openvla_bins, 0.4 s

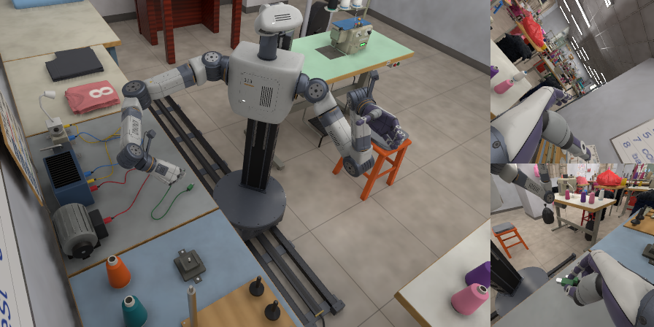R -257 39 1309, 22 20 96, 88 38 -28, 1, tips 16 36 123, 17 58 125, 7 45 63, -10 42 56, -22 42 51. L 385 -95 959, -50 48 -72, -85 -42 31, 96, tips 15 12 123, 21 -106 124, 4 -106 125, -13 -107 122, -28 -104 102. Base. Camera 1851, 8 -70 -71

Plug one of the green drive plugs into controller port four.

125 127 128 130 139 136 0 128 130 127 128 127 127 128 128 128 128 128 128 128 128 128 128 128 128 128 128 128 255 128 128 128 128 128 128 128 128 128 128 128 128 128 128 128 128 128 128
